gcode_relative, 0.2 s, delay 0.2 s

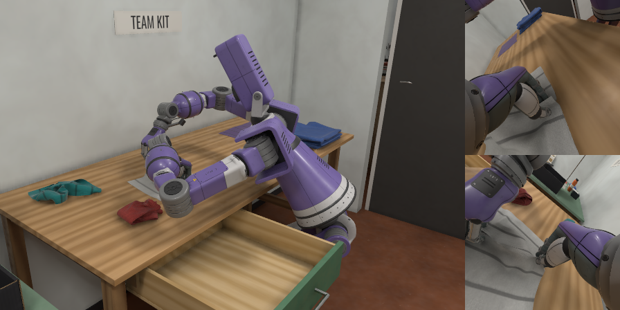R 561 -13 875, 1 3 -100, 36 93 3, 0, tips 15 38 125, 22 50 126, 5 50 126, -13 47 122. L 410 55 816, 0 -2 -100, 37 93 -2, 19, tips 14 -24 125, 21 -58 126, 4 -59 126, -12 -59 122. Base. Camera -69 1446 1491, 19 -92 -35, -98 -21 3

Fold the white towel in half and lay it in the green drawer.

T1 G91 G1 X0.0 Y0.0 Z0.0 A0.0 B0.0 C0.0 S0.6
T2 G91 G1 X-0.6 Y-0.6 Z1.4 A0.0 B0.0 C0.0 S0.0
T2 M100 (thumb) -0.2 -4.4 -0.7
T2 M100 (index) 0.1 4.4 -1.6
T2 M100 (middle) 0.0 4.1 0.1
T2 M100 (ring) 0.0 3.7 0.1
